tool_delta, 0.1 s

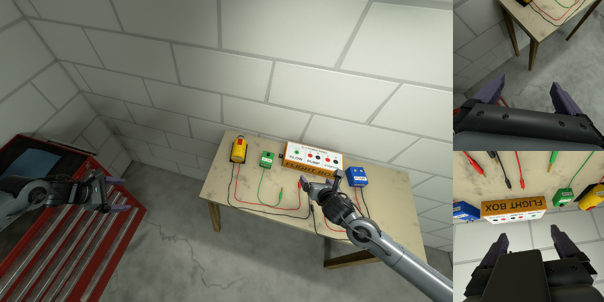R 349 725 345, 9 64 76, -99 0 13, 90. L -375 690 275, 48 82 29, 40 9 -91, 94. Base. Camera 920, 0 83 56, 100 0 0

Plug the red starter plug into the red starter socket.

R524500528500500500460 L500500500 B500500500
